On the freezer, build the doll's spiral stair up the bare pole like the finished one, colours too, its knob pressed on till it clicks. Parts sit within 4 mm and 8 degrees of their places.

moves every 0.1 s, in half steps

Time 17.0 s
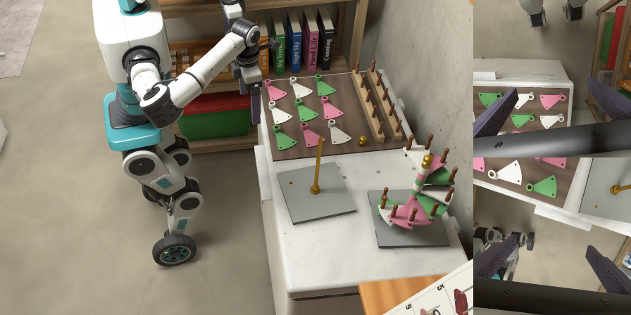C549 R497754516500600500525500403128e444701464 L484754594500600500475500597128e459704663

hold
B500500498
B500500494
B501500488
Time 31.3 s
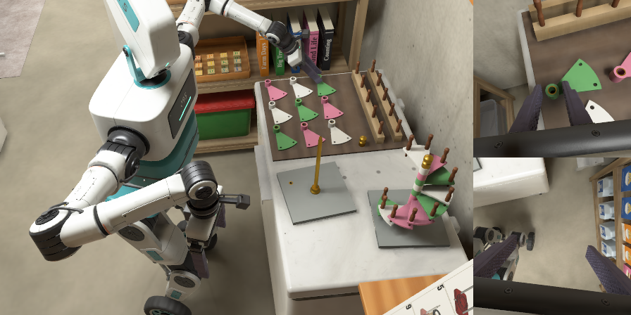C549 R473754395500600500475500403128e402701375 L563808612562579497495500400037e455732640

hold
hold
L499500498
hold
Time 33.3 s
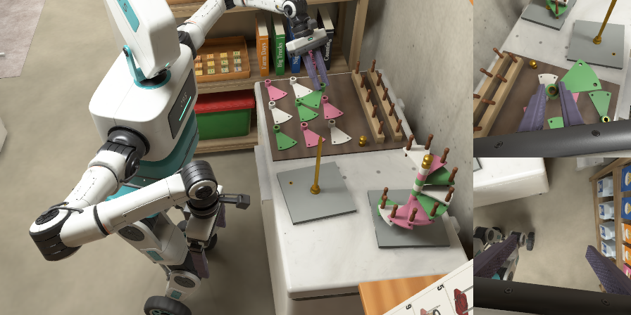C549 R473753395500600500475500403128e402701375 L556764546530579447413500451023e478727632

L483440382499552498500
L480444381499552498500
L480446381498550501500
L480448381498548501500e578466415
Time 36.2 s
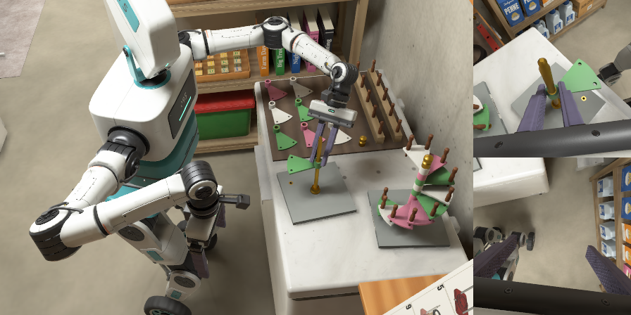C549 R473753395500600500475500403128e402701375 L545778477472579445411500546023e519728574

L500602500
L500596500
L500578500
L500558500
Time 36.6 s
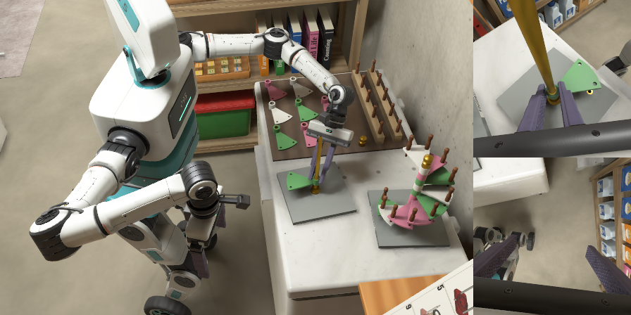C549 R473754395500600500475500403128e402701375 L545798477472579445411500546023e519738574

L500538500
L500522500
L500510500
hold
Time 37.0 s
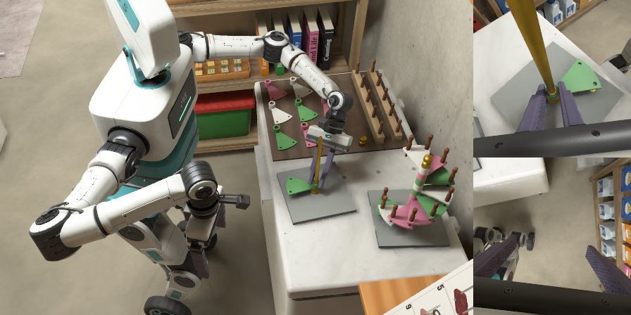C549 R473754395500600500475500403128e402701375 L545802477472579445411500546023e519741573

hold
L500500500501502502513
Le501492498
L500500500500500500500
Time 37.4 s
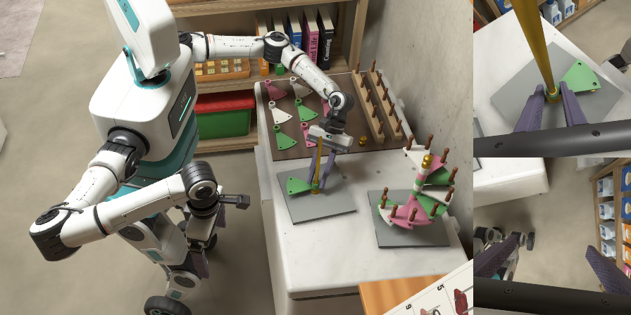C549 R473754395500600500475500403128e402701375 L545802477471579446412500547036e519741573

hold
L501496502
L502486508
L506474513
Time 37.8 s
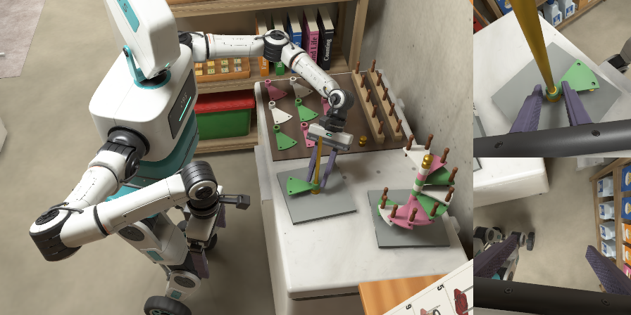C549 R473754395500600500475500403128e402701375 L545800478471579446411500546036e519740574

L510458522
L516448527
L520458526500496500500
L524476526500492500500
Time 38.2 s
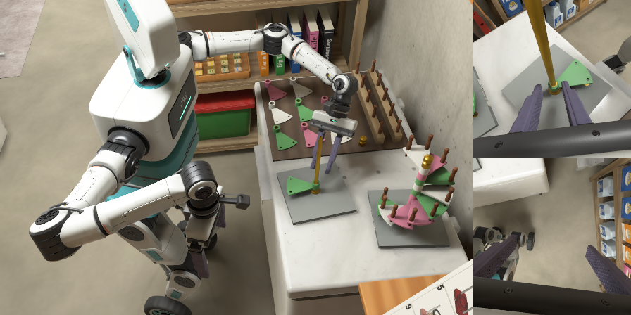C549 R473754395500600500475500403128e402701375 L549791483473579445410500545036e519736577

L540488538500482500500
L561492553500472500500
L570492561500468500500
L570492563500466500500e490486538
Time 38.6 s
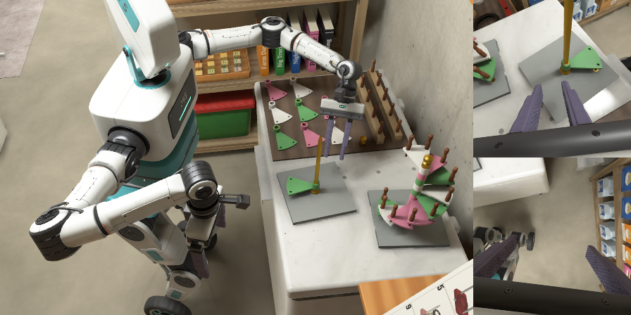C549 R473753395500600500475500403128e402701375 L562789495484579440403500525036e517735585

L568490564500466500500
L566486564500466500500
L564484565500464500500
L562482563502464499500
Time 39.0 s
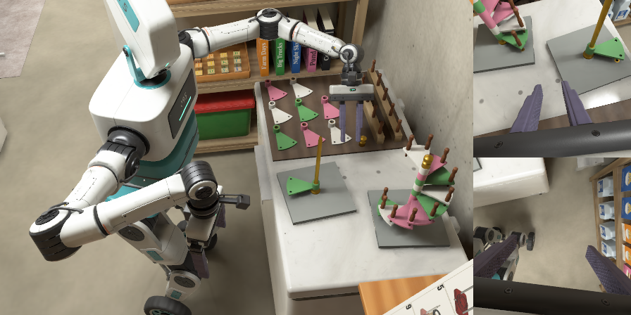C549 R473754395500600500475500403128e402701375 L576786509500579438400500499036e514732592

L562482563502464499500
L562482563500466500500
L562488565500466500500
L564492565500464500500
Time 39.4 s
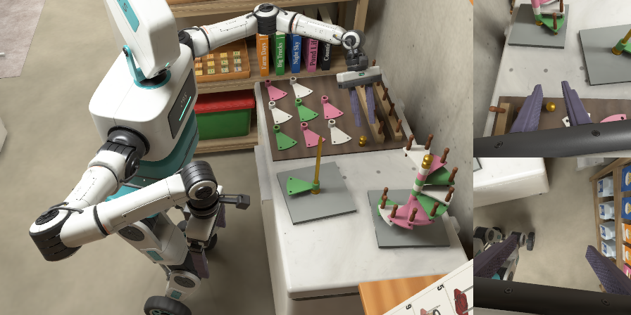C549 R473754395500600500475500403128e402701375 L590782523516579441404499473036e512730597

L566502564500466500500
L565512558501468498500
L548518542502476499500
L530516525500486500500
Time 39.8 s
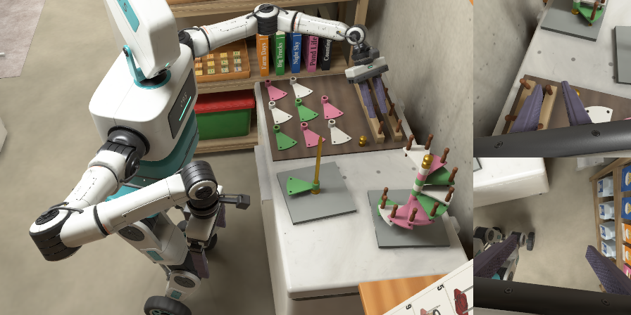C549 R473754395500600500475500403128e402701375 L602785534528579446411499453036e512731597

L515510510
hold
L500500500
L500500500
L502502499502500499496
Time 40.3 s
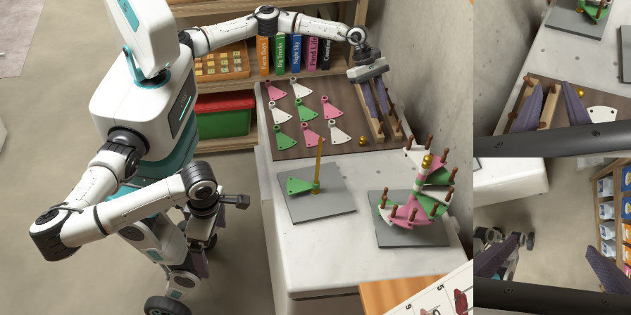C549 R473754395500600500475500403128e402701375 L603786535529579446412500452036e513731596

L504512491
L508524483500500500490
L510540483
L508548483
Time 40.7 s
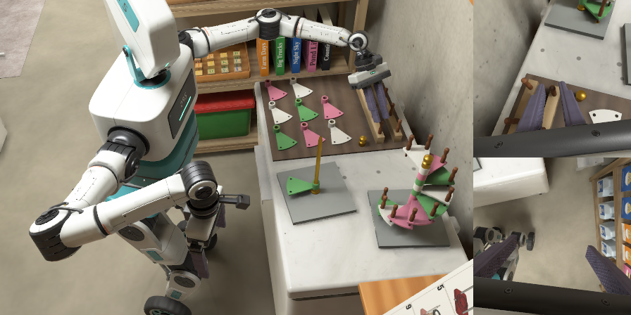C549 R473754395500600500475500403128e402701375 L605791532529579446412500452026e514734593

L503546489
L503536495
L502520499
hold
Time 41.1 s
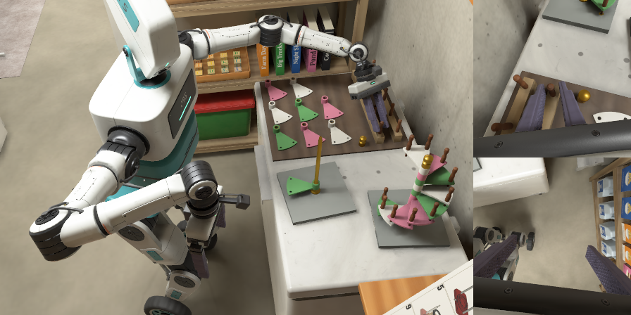C549 R473754395500600500475500403128e402701375 L605798530529579446412500453026e515737591

hold
L500500500500498500481
L500500500
hold
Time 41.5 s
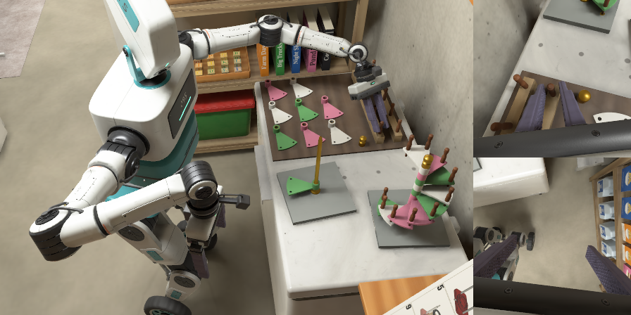C549 R473754395500600500475500403128e402701375 L605799530529579446412500452026e515737591

hold
hold
hold
L500498500
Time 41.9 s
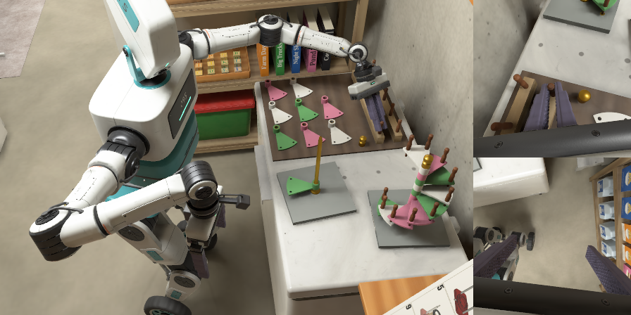C549 R473754395500600500475500403128e402701375 L605798530529579446412500452011e515737591

L500484500
L500466500
L500452500
L498446499500502500500
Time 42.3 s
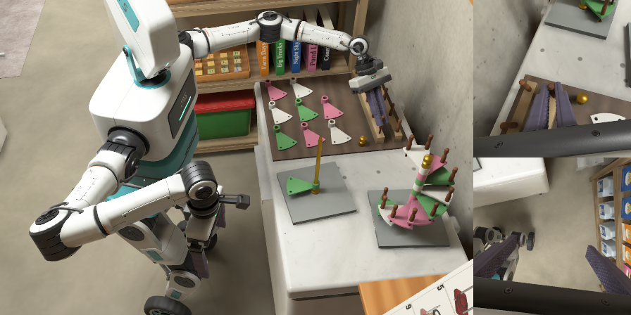C549 R473754395500600500475500403128e402701375 L605790530529579446412500452011e515734592

L488456493500504500500e497472511
L472470483500506500500
L445480468500512500500
L422482452498520501500
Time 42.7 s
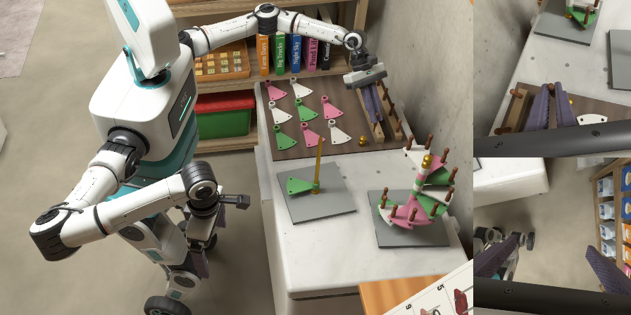C549 R473754395500600500475500403128e402701375 L596784525526579445409501458011e513730596

L409484445498526501500
L404488442501530502500
L402496441501532502500
L402500441498534501500
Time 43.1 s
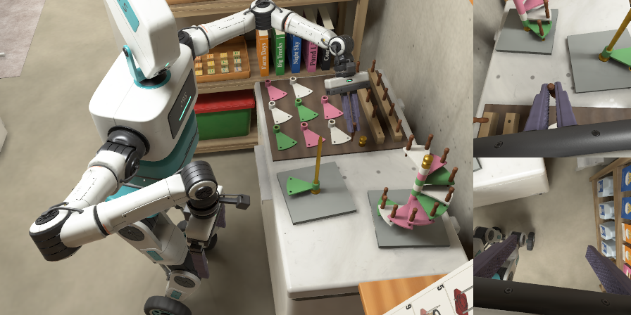C549 R473754395500600500475500403128e402701375 L575782512513579440402501479011e510729602

L401504445498536501500
L401506445501536502500
L400506443501532502500e504498493
L400504443501530502500e505494490
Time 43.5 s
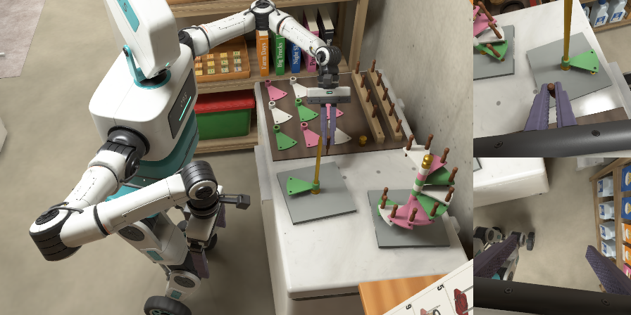C549 R473753395500600500475500403128e402701375 L554783500498579439400500504011e510729602

L403502445498528501500e507496488
L403502447498526501500
L408502447500522500500
L415502452501518502500
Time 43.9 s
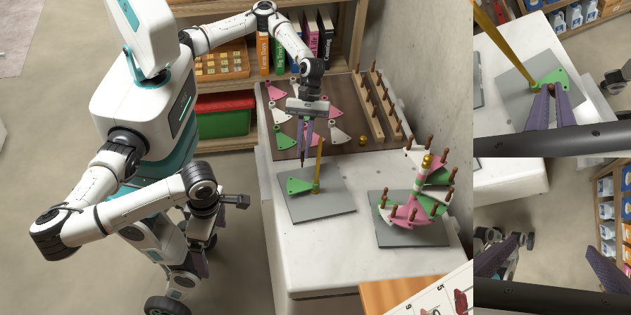C549 R473754395500600500475500403128e402701375 L533784489487579440403500522011e512728599

L441508467501512502500
L465516481500506500500
L485524492
L496528499
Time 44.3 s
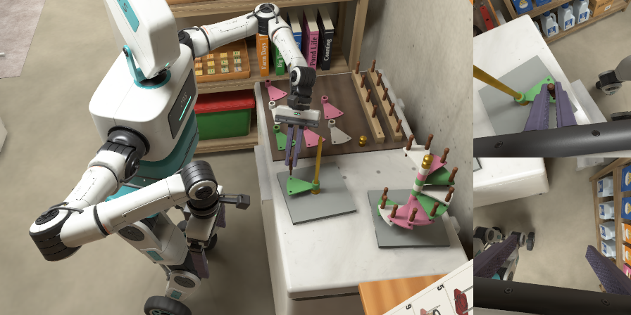C549 R473753395500600500475500403128e402701375 L526788485484579441404500526011e513729596

L502518499
L502506499
hold
hold
L500500500500500500506
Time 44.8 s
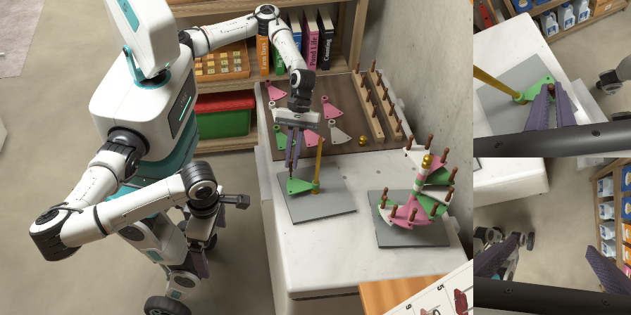C549 R473754395500600500475500403128e402701375 L526789485484579441404500526011e513731596

L502504499
L501508498
L501512498
L502512499
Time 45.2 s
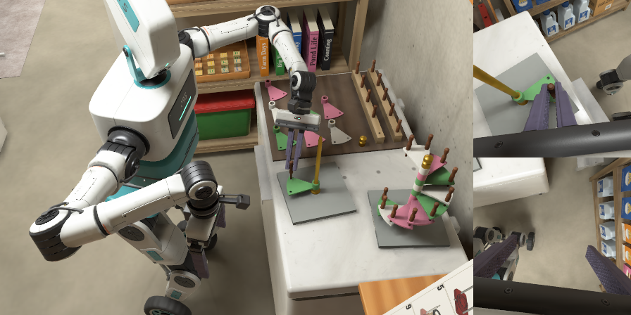C549 R473754395500600500475500403128e402701375 L526791485484579441404500526012e513731596

L500512500
L500510500
L500510500
L501512502
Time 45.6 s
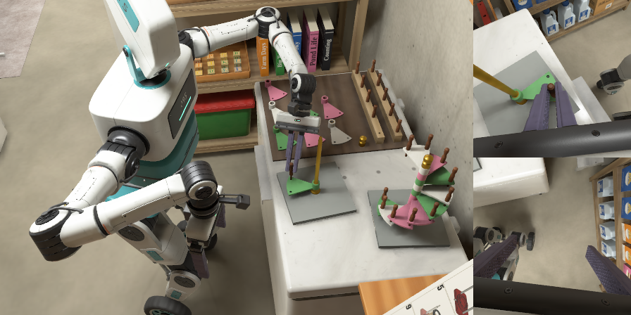C549 R473754395500600500475500403128e402701375 L526794485484579441404500526012e513732595

L501512502
L501512502
L501512502
L501512502
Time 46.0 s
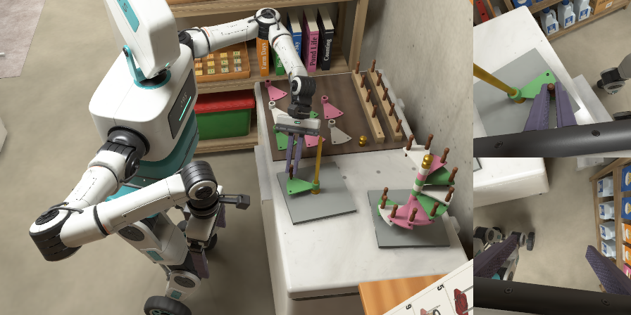C549 R473754395500600500475500403128e402701375 L527796485484579441404500526012e513734596

L500510500
L500510500
L500512500
L500512500
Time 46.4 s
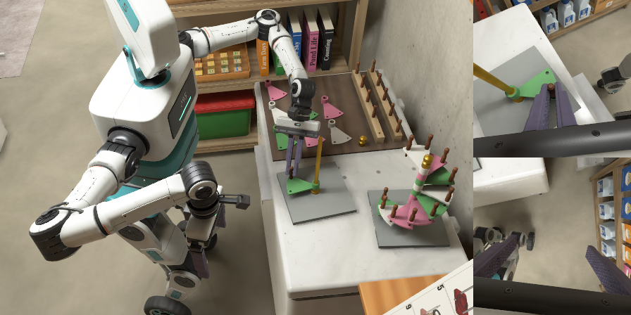C549 R473754395500600500475500403128e402701375 L527799485484579441404500526012e513735595

L500508500
hold
L500502500
hold
L500502500500500500513
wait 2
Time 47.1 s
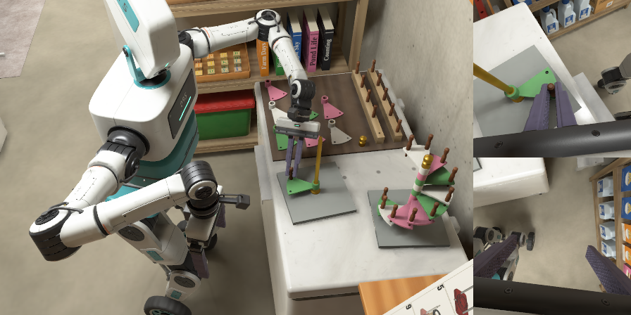C549 R473754395500600500475500403128e402701375 L526799485484579441404500526018e513735596

hold
hold
hold
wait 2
L501484504
